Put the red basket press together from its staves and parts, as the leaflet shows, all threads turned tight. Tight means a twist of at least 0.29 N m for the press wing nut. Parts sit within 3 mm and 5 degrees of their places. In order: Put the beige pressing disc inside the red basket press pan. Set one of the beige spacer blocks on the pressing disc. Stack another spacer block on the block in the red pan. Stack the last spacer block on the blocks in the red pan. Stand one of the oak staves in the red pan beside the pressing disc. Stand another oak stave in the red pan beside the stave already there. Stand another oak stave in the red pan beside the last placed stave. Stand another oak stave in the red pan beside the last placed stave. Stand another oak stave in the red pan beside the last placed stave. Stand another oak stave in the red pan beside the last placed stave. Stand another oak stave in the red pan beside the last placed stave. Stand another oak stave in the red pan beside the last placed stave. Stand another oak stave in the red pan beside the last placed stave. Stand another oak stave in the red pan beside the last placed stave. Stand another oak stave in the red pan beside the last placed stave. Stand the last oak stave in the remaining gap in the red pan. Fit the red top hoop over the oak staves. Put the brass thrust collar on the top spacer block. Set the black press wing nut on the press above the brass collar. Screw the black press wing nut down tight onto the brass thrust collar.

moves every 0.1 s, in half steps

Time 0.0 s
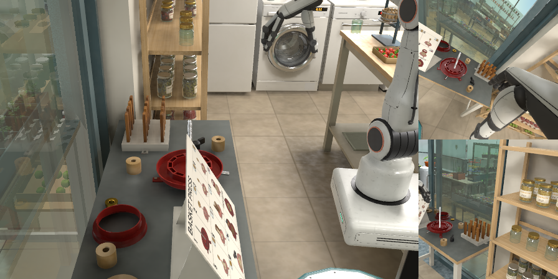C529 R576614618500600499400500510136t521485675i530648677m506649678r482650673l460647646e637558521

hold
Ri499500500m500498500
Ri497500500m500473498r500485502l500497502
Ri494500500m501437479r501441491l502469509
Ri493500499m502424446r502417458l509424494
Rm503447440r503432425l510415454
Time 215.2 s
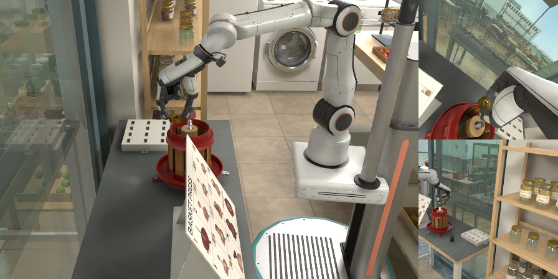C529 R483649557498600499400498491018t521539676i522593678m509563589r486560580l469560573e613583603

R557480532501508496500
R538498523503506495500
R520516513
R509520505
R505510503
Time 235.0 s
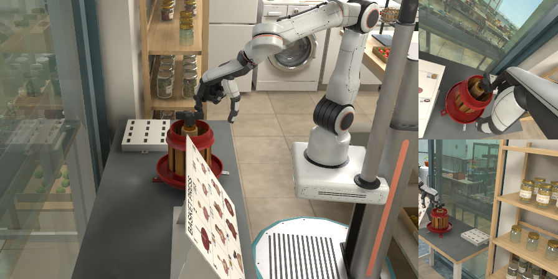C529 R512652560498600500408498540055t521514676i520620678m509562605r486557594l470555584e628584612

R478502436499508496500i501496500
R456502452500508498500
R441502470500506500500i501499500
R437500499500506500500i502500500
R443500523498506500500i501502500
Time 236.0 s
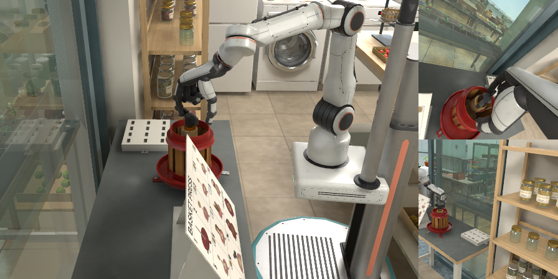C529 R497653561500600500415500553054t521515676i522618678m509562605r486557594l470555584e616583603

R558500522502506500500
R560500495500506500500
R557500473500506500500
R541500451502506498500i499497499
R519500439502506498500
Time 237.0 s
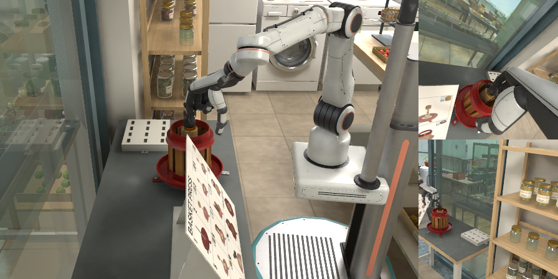C529 R502653545500600501421499561053t521514676i521615677m509562605r486557594l470555584e610584596

R446500534498502500500i501501501
R465500552i500503501
R483498559498502502500t500503500i500497500
R500498557t500509500i499491500
R511498547500502502500t500513500i499489500
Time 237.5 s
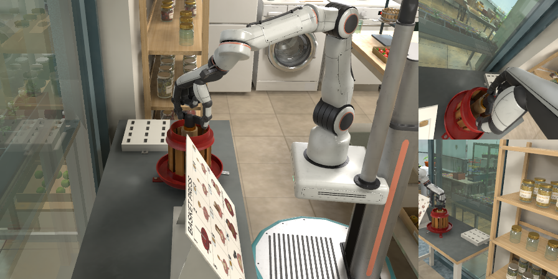C529 R493654557500600500421500562047t521518676i522610678m509562605r486557594l470555584e609584598

R508498529t500511500i499495500
R502498514t500502500i500496499
R497500507t501508499i501488498m500500497r500500497l500501498
R497498507t501518496i502478495m500499495r500500496l501500496
R497498507t501521496i502477495r500500496l501501496
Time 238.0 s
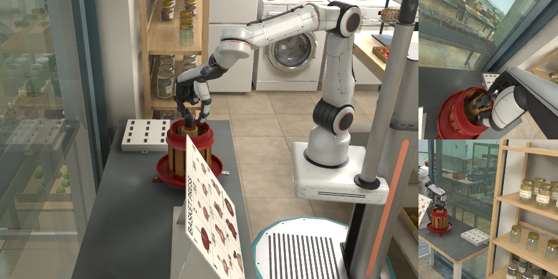C529 R493654561500600500422499562023t522535675i522598677m509562602r486557591l470556582e610584599

R499498504t499494501i499506501m500500503r500500503l500500502
R500496502t499486503i498511502m500500503r500500503l500500503
R501496504t499486503i498513502m500500503r500500503
Rt500495501i499504500m499501502l500500501
Rt500499500i500499500
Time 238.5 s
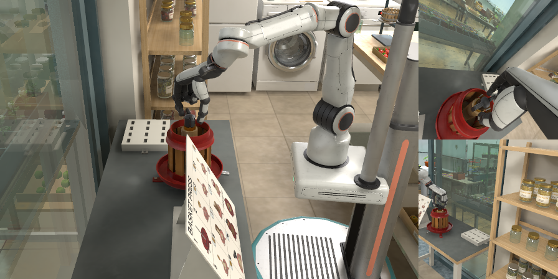C529 R492654562500600500422500562034t521528677i521606678m509561604r486557593l470556584e610584599

Rt500501500
hold
R500498502500502500500
R500498502500510500500
R502500502500518500500
R502500502500526500500
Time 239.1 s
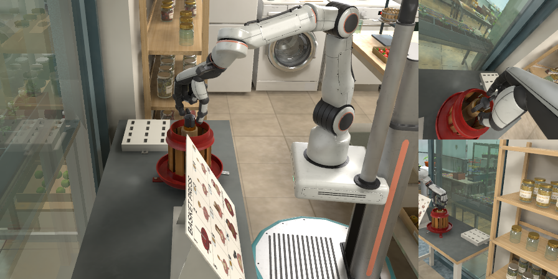C529 R492653562499600500427499568033t521529677i521605678m508562605r486557594l470556584e608584598

R502500502500530500500
R500498502500532500500
R500500502500532498500
R502500502500532498500i500498499
R504500501500532500500
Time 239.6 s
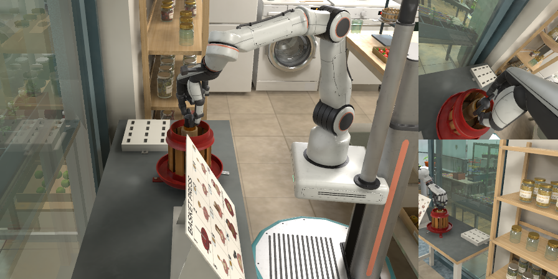C529 R492653562499600500450500587033t521529677i522605678m508562605r486557594l470556584e600586592

R504500501500530500500i499498499
R504500501502528498500i499497500
R505500503500526498500t501504500m500500499
R505500503500524498500t502508499i500494499m501500497r500500497l501500498
R505500503500524498500t503511498i500490498m501500495r500500496l501501496
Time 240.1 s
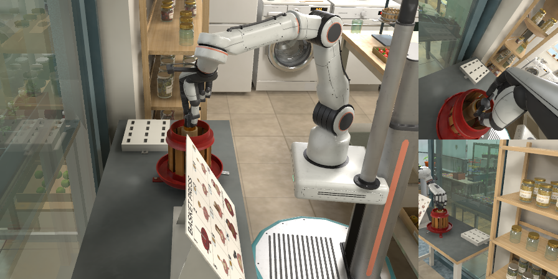C529 R492653562499600500473499596033t519529677i523604678m509562604r486557593l470556584e593589588

R504500501500522498500t503508499i499493499m500500495r500500496
R506500501500520500500t504505499i499495499m500500495r500500496l501501496
R506500501500520500500i498496500m500500496r500500496l500500497
R506500501500516498500t505503500i498497500m500500496r500501496l500500497
R507500503500512498500i498496499m500500497l500501498
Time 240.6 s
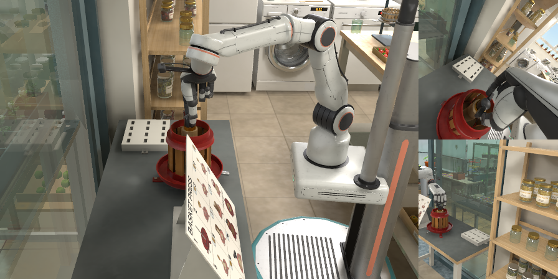C529 R492653562499600501488499599031t516531676i524604678m509562596r486557586l470557578e589592585

R507500503498512498500r499502498
R507500503498512498500t506502500i497498499m500500501r499501500
R507500503500512498500t506503500i497497500m500500502r499500501l500499501
R509498503500512500500t507506500i497495500m500500501
R508500501500512500500t507507500i497494499m500501498r500501498l500500499
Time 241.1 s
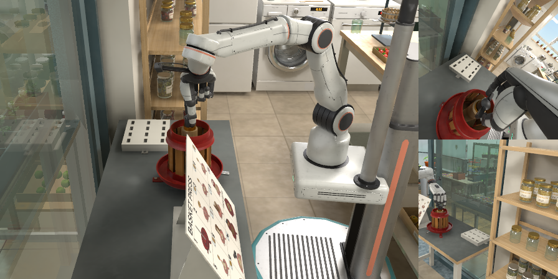C529 R491653562499600501493499600032t514530676i525603679m509562596r486558586l469557577e587593584

R508500501498512498500t508505500i498495499m500501497l501501498
R509500503498512498500t508504500i497496499m500500498
R509500503500512498500t508502500i497497499m500499501r500500501l501500501
R508500501500512498500t508502500m500499503r500500502l501499502
R508500501498514498500i496499499m500499504r500499503l501499503
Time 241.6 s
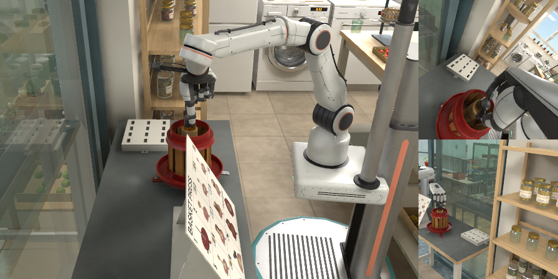C529 R491653562500600501498499600032t513530676i525604678m509562595r486559585l470558577e585594583

R509500503498514500500i497498499m500500504r500499503l501499503
R510500502500514500500t509505500i497495499m500500501l500500501
R510498501500514498500t510508500i497493499m500501498r500501498l500500498
R508500501498514498500t510510500i497491499m500500496r500501496l500501497
R502498502500500500500m500500496l501501497
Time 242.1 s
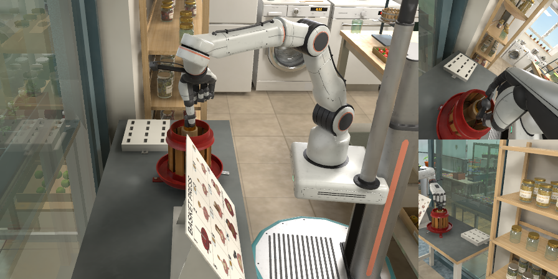C529 R491653562499600501504499600031t511530676i525603678m509562596r486559585l469557577e584594583

Rm500500496r499501496l501501497
Rm500500496r499501496l500501497
R505498503
Rm500501497r500502498l500501498
R502498502500500500500t510507499i498492498m500502498
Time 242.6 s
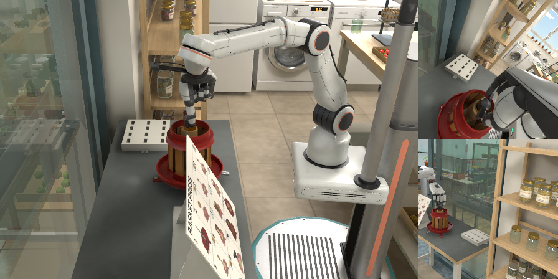C529 R491653562499600501500499600031t512531676i524603679m509563590r486560580l469559573e584594583

hold
hold
hold
hold
R502498502500500500500
hold
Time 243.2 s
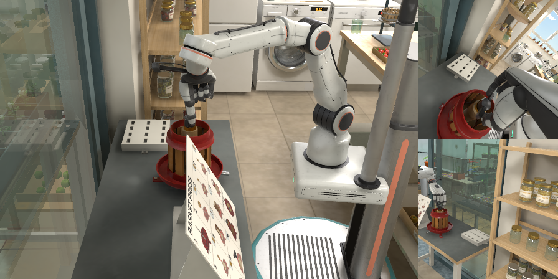C529 R491653562499600502497498600031t513531676i523603678m509564589r486561580l469559572e585594583

hold
hold
Rt509504501i499495500
R505498503498502500500t508487504i498511503m500498505r500498503l501499502
R505498503498496500500t508466503i498528502m500499508r500498505l501497508
R505496503500494500500t504458499i498543497m500497512r500498508
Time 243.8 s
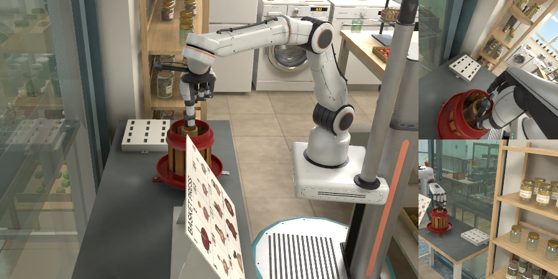C529 R491653562499600501494499600066t519506680i521625681m509563596r486559584l469557577e586593584

R503478504500496500500t505466495i499535494m500499511
R503458504t502484496i500516496m500500508l500500502
R509446505t502495498r500500503l500500502
R513442504l500500502
R521436507r500500503l501500502
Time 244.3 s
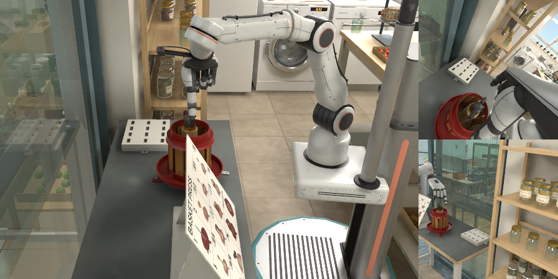C529 R493643562499600501492499600099t521485675i521649676m509562606r486558590l469556582e588592585

R530434510r500500503l501500502
R545432516
R557432518r500499502l500499501
R559436517
R553446516
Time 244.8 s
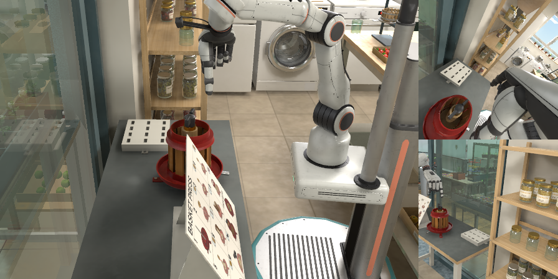C529 R504624566498600500492500600100t521484675i521649676m509562606r486557594l469555584e596588589

R541462514502500498500
R528476512
R515490508
hold
hold
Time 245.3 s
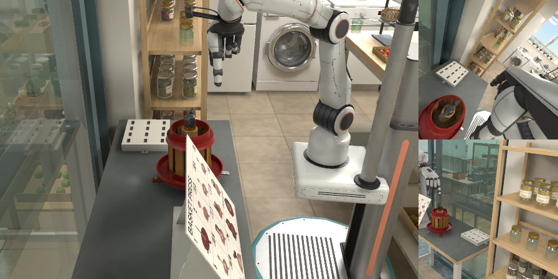C529 R511618568499600501492499600100t521484675i521649676m509562606r486557594l469555584e600587591

hold
hold
hold
hold
hold
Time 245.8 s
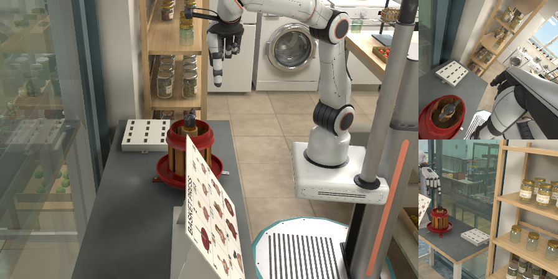C529 R511619568499600501492499600100t521484675i521649676m509562606r486557594l469555584e599587591

hold
hold
hold
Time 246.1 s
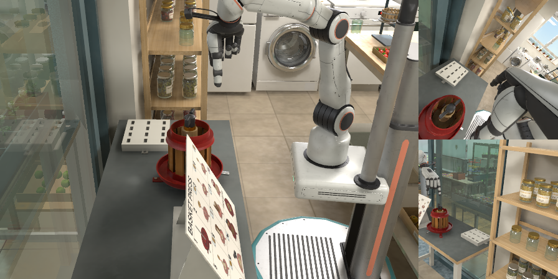C529 R511619568499600501492499600100t521484675i521649676m509562606r486557594l469555584e599587591

hold
hold
hold
hold
hold
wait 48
done
